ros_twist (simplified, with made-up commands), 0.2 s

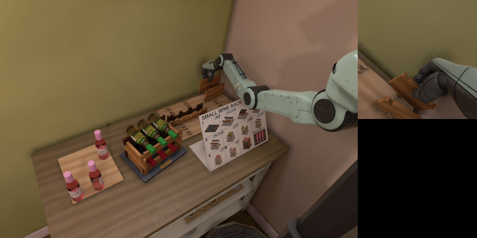R 900 -7 144, 13 -19 -97, 96 29 7, 6, tips 20 44 149, 31 69 150, 9 69 150, -13 49 71. Base. Camera -248 585 1012, 67 -24 -70, -29 -96 6

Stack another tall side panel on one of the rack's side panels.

twist: {linear: {x: -0.001, y: 0.000, z: 0.019}, angular: {x: 0.00, y: 0.00, z: 0.00}}
gripper: {position: 0.000}
thumb: {thumb_x: 0.000, thumb_y: 0.000, thumb_z: 0.000}
index: {index_x: 0.000, index_y: 0.000, index_z: 0.000}
middle: {middle_x: 0.000, middle_y: 0.000, middle_z: 0.000}
ring: {ring_x: 0.000, ring_y: 0.003, ring_z: -0.008}
cmd_vel: {linear: {x: 0.000, y: 0.000}, angular: {z: 0.00}}
